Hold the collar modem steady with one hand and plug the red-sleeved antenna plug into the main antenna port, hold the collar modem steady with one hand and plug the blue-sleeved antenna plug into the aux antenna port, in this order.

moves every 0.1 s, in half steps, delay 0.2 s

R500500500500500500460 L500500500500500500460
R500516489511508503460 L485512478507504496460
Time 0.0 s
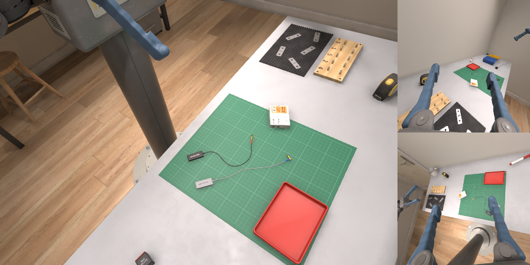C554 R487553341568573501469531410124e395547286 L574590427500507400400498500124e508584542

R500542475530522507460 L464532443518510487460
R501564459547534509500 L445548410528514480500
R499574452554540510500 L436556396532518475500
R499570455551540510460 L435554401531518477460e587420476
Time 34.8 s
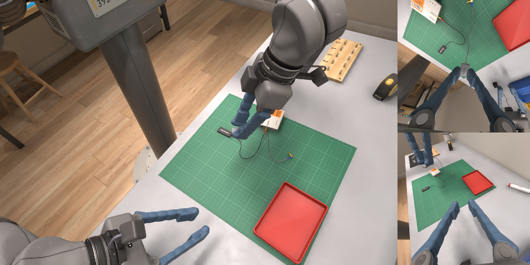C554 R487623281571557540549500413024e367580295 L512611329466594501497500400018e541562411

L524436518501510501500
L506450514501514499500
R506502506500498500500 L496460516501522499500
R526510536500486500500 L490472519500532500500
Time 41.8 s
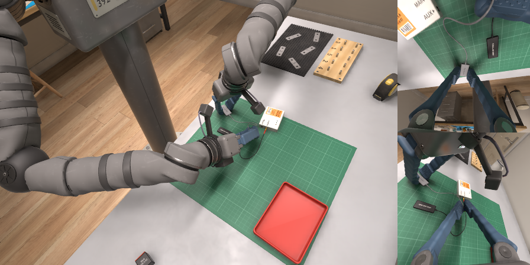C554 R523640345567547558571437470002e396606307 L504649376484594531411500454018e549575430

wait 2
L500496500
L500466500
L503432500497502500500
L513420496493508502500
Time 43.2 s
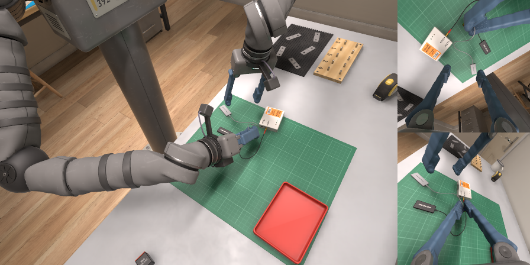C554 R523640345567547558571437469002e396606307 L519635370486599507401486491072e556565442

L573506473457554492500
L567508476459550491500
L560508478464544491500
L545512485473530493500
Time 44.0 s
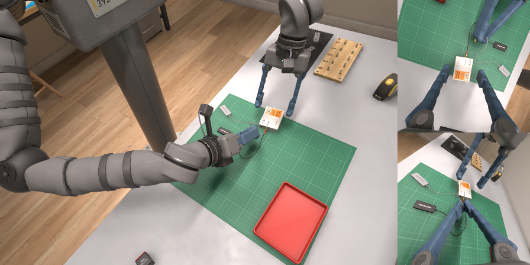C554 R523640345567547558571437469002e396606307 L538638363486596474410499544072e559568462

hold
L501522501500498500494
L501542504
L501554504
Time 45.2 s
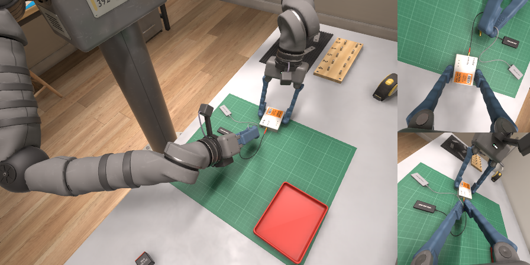C554 R523640345567547558571437470002e396605307 L540649363486595473411500545056e558573463

L499504501500500500490
L499504501500500500490
L500504500500500500460
L500504500500500500490
L500504500500500500490
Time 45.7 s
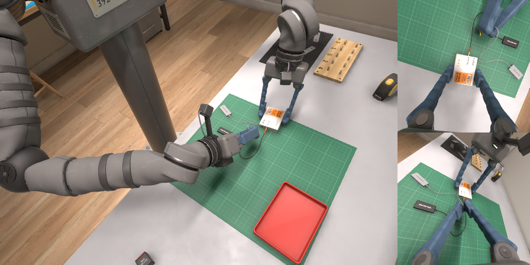C554 R523640345567547558571437469002e396605307 L540649363486595472411500545054e558573463

L500504500500500500490
hold
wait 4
R509512514500502500500
R516522527499504499500
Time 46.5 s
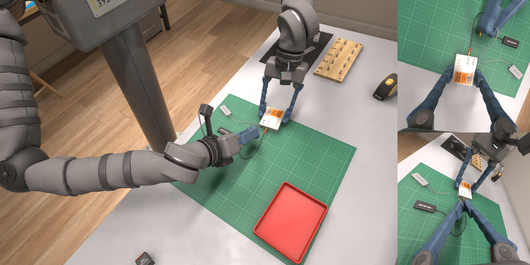C554 R523640345567547558571437470002e396605307 L540649363486595472411500545054e558573463

R519528535
R518524534499504499500
R516520529500504500500
R515514525
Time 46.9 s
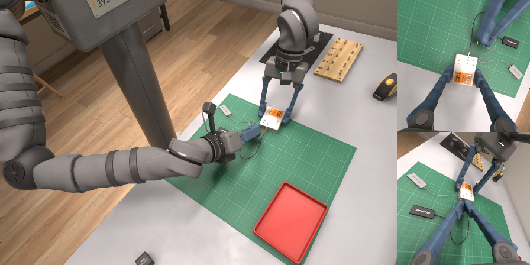C554 R525644349568547556570436469002e397608309 L540649363486595472411500545054e558573463

R509508517
hold
hold
hold
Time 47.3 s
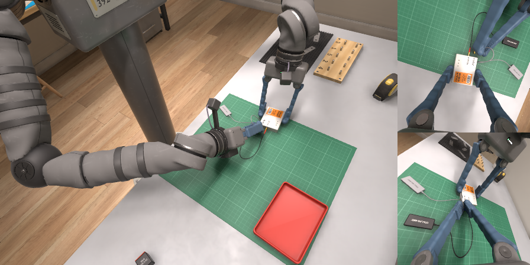C554 R527646353568547555570436468002e399610311 L540649363486595472411500545054e558573463

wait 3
R501502501501500499500
R504502504
R504502507503502497500
R504502507
R503502508
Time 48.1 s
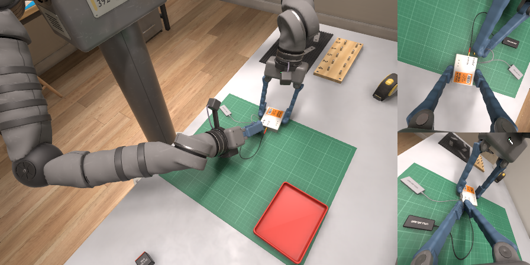C554 R528646354569547556570436467002e400610312 L540649363486595472411500545054e558573463

R504500507
R503500506
hold
hold
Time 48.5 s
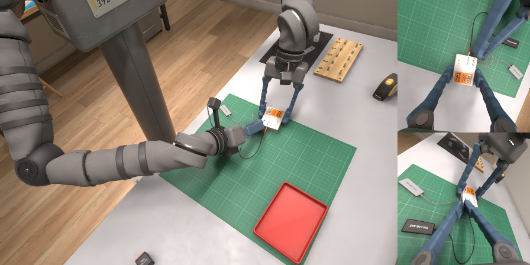C554 R528646355570546555569436466002e400611313 L540649363486595472411500545054e558573463

hold
hold
R501498504
hold
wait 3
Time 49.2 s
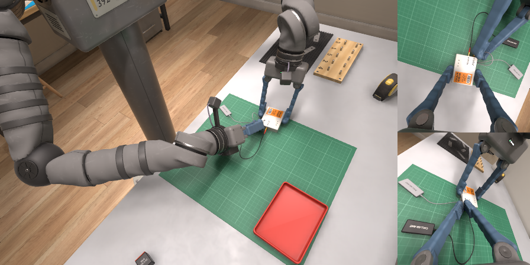C554 R528646355570546555569436466002e400611313 L540649363486595472411500546054e558573463

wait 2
R504500507 L499504499
R506500508 L499504496
hold
R506502508
hold
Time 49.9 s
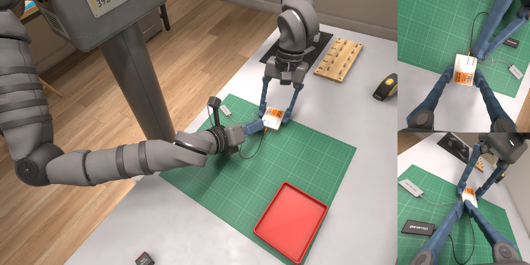C554 R528646355570546555569436466002e400611313 L540649363486595472411500545054e558573463

hold
R507504510 L497504494
R509506511 L496504493
hold
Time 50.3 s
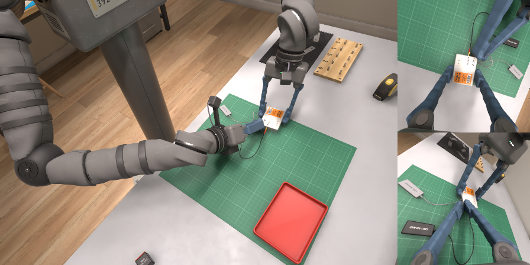C554 R528646355570546555569436466002e400611313 L540649363486595472411500546054e558573463

R509508511
hold
hold
R510510513
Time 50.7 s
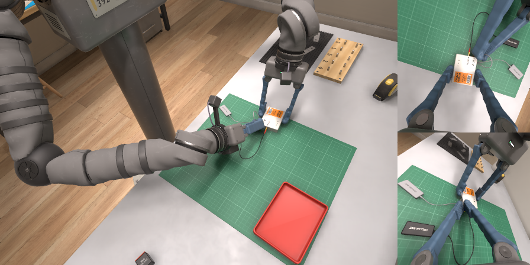C554 R528646356570546555569436466002e400611313 L540649363486595473411500546054e558573463

R513512513 L494504492
hold
hold
hold
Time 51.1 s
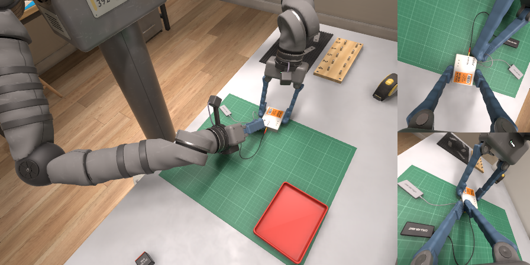C554 R529647356570546555569436466000e400611313 L540649363486595473411500546054e558573463

R509506511 L493504490
R510504513
hold
hold
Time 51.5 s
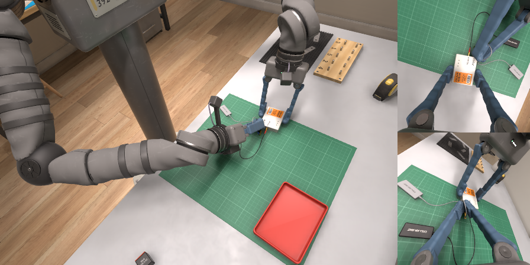C554 R529647356570546555569436466000e401611313 L540649363486595473411500545054e558573463

hold
hold
R512502514 L491504489
R513502515
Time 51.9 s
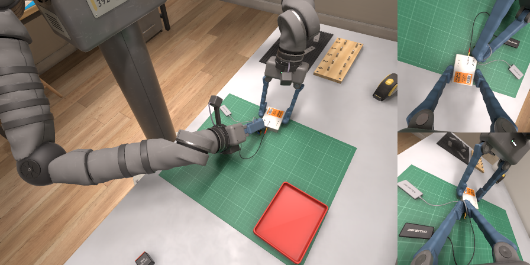C554 R529647356570546555569436466000e401611313 L540649363486595473411500546054e558573462

hold
R513500515
hold
R510500515
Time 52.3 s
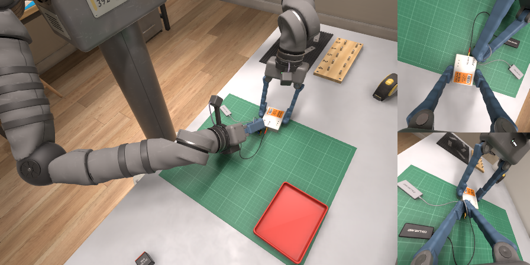C554 R529647356570546555569436466000e401611313 L540649363486595473411500546054e558573462

R509500514 L490504490
R506498511 L493504493
R504498510 L493504496
R502498507 L494504497
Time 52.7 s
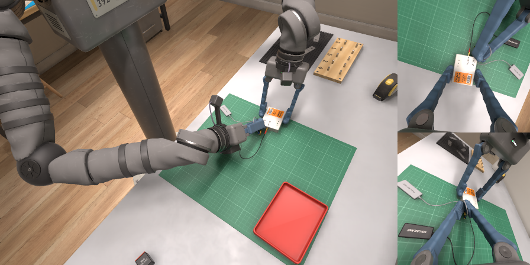C554 R529647356570546555569436466000e401611313 L540649363486595473411500546054e558573462

R500498506 L497504500
R499498501 L497504503
hold
hold
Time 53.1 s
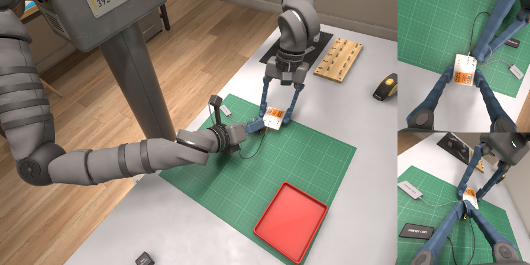C554 R529646356570546555569436466000e401611313 L540649363486595473411500546054e558573463

R501500501 L497504500
R503500506 L496504499
R501500504
L497504500
R501500501
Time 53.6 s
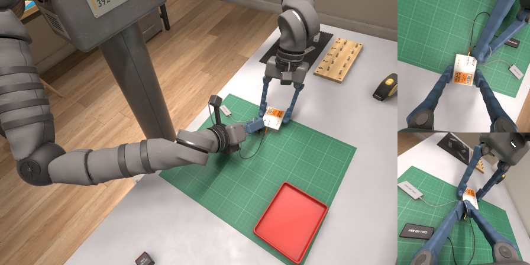C554 R529646357570546555569436466000e401611313 L540649363486595473411500545054e558573463

hold
R501500501
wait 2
R499494499 L497504500500500500516
R499488496499500499520
R497488494
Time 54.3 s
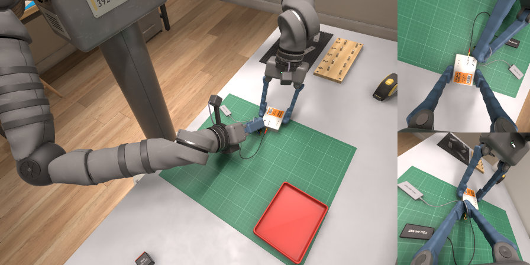C554 R529646357570546555569436466000e401611313 L540649363486595473411500545054e558573463

R497492494
R499494496
R497494494 L496498501
R486488489 L496476501
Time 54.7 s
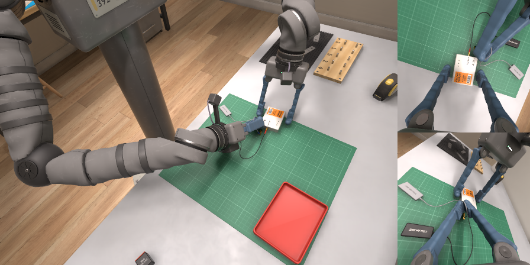C554 R529645356570546555569435467000e400611312 L540649363486595473411500545069e558573463

R476480482 L493452502500496500464
R467474477501500501500 L483442503500486500500
R467474474503500503500e470486485 L469450509501472499500e502492510
R465476467509500511500e476482482 L445468517503456500500e499506507
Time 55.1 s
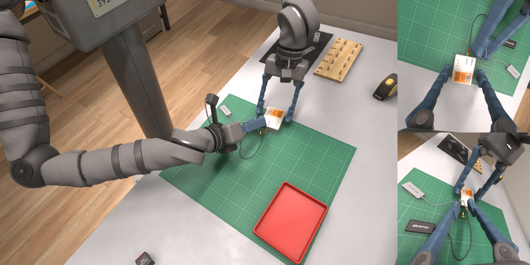C554 R527642354570546555568435467020e398609311 L539645363486595473411500545070e558571463

R468478458514502520504 L430484521503444500500
R468480444523504534500 L418494524503436500500
R469484434529506545500 L416498524503432500500
R470484427533506552500 L413498524500430500500
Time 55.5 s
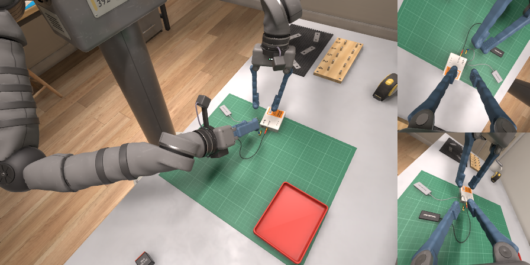C554 R521638349568547556572441464020e393606307 L531638366493596471403500523034e558571465

R472486426533508555500 L414500526499430501500
R470486424532510556500 L420500523497434500500e492510445
R471486430528510555500 L430504521497442500500e495492436
R479490449520506539500 L449508515499458499500e498484445
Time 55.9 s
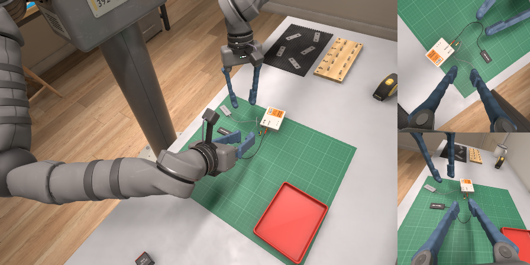C554 R515635337556554563583471452024e396598302 L516638370506596471402500482034e557576460

L468512510500474500500e498490462
L486512506500486500500e498496482
R500500500
hold
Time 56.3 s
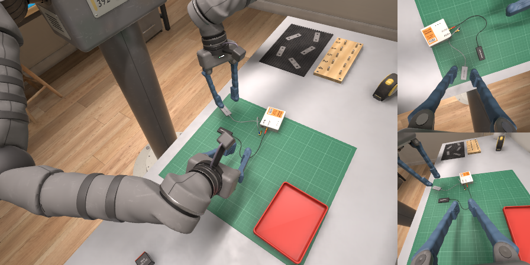C554 R511634327545557569584499446024e400592298 L507639373514595472410500456034e556575450

L500500500
hold
hold
hold
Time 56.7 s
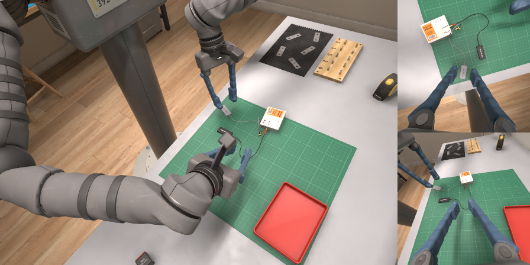C554 R511633327544557569584500446024e401591298 L505640374515595473412500452034e556574449

hold
hold
hold
hold
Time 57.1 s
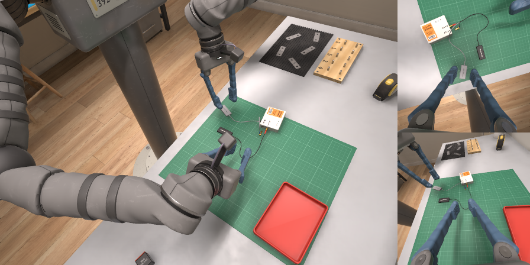C554 R511633327544557569584500446024e400591298 L505640373515595473412500453034e556574449

hold
hold
hold
hold
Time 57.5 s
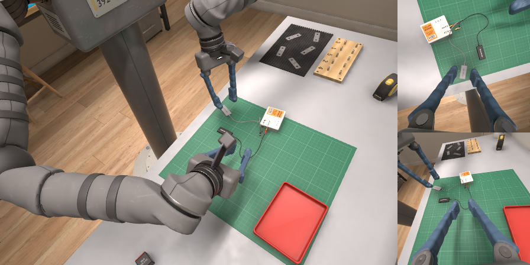C554 R511634327544557569584500446024e400591298 L505640373515595473412500453034e556574449

hold
hold
L499520499500502500496e499500499
L499540499e499500496
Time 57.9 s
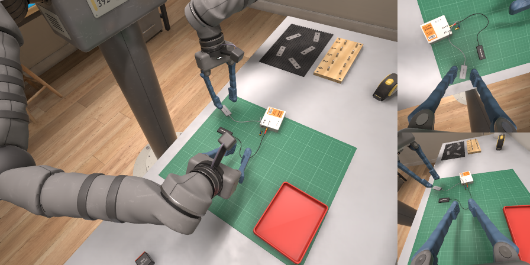C554 R511634327544557569584500446024e400591298 L505640374515595473412500453034e556574449

L499552499e498498493
L499548499e500496492
L497532500e500496494
Le501496499
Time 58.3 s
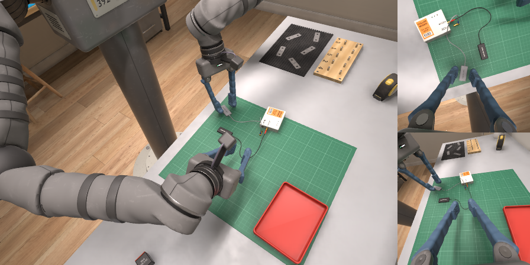C554 R511634327544557569584500446024e400591298 L505647373515595473412500453030e555574449

hold
L499506501501500501490
L500506500501500501490
L499506501501500501490
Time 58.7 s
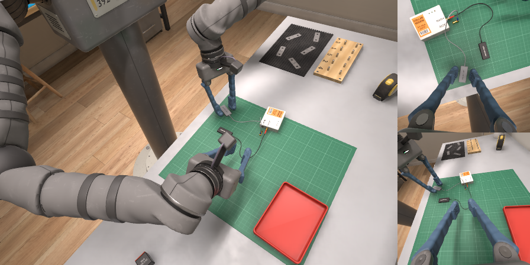C554 R511634327544557569584500446024e400591298 L505649373515595472412500453030e556573448

hold
L499506501499500501477
hold
L500506500500500500500
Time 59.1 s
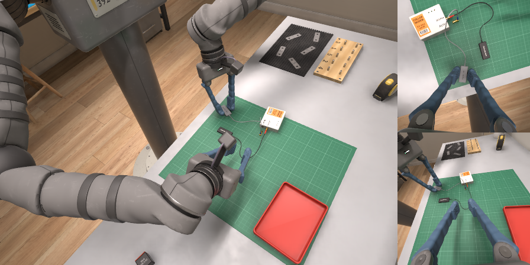C554 R511633327544557569584500446024e400591298 L505649373514595473412500453020e556573448

hold
hold
hold
L506474491500494500500
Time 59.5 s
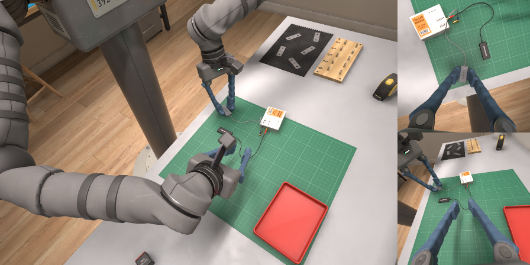C554 R511634327544557569584500446024e400591298 L505649373514595473412500453018e556573448

L511442483500488500500
L521410470500478500500
L528400463500472500500
L532394456500468500500
L535392453501466499500
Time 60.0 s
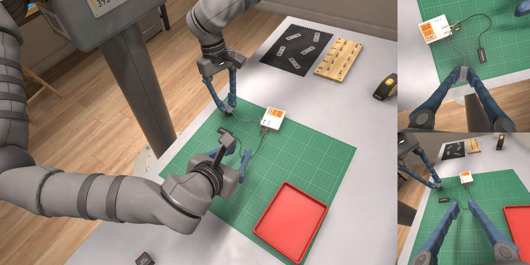C554 R511634327544557569584500446024e400591298 L507641371516595474415500448018e556569445

L535390453501464499500
L533392454501466501500
L529394458500470500500
R503500500 L523400464500474500500
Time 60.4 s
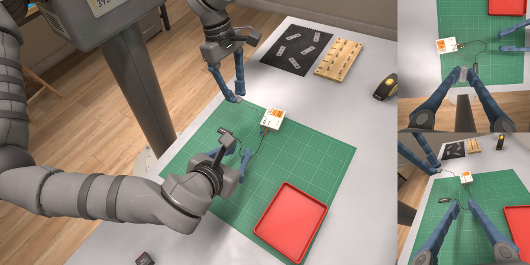C554 R511634327544557569584500446024e400591298 L512625364520595477425500433018e556558438

R517500503500494500500 L517412474500482500500
R531500505500490500500 L510424484500490500500
R531498505500490500500 L506436494
L501442499
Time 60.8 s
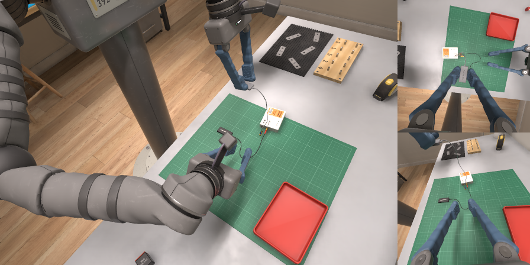C554 R512634327544557569585500447024e402591298 L517604356524595482440500420018e555547432

L500446500
L500450500
L500468500
L500484500
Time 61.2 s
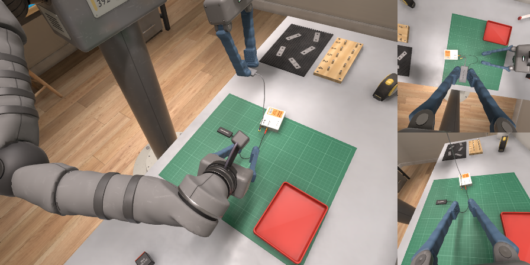C554 R516633327541557571587500450024e408590299 L518595355524595482441500419018e554539432

L500496500
hold
hold
hold
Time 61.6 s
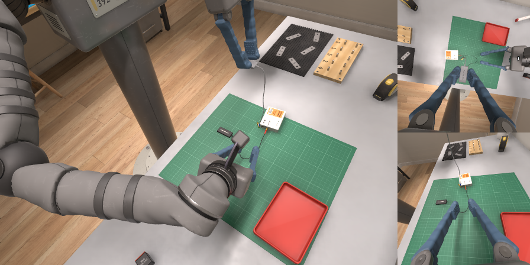C554 R516633328541557571587500450024e408590299 L518589356524595482441500419018e554536432

hold
hold
hold
hold
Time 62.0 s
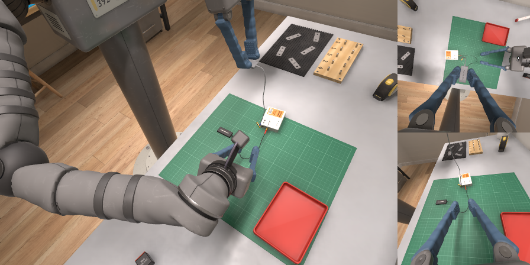C554 R516633328541557571587500450024e408590299 L518589355524595482441500419018e554536432

hold
hold
hold
hold
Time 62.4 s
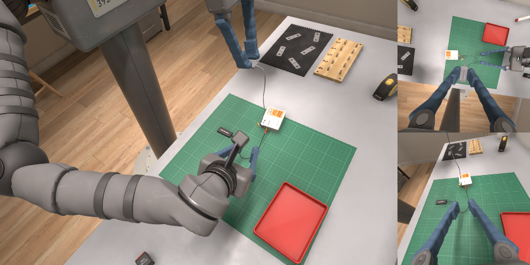C554 R516633328541557571587500450024e408590299 L518589355524595482441500419018e554536432

hold
hold
hold
hold
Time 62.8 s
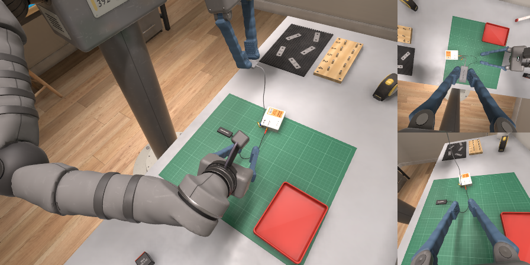C554 R516633328541557571587500450024e408590299 L518589355524595482441500419018e554536432

hold
L503500503500508500500
L506500506500518500500
L510500510500534500500
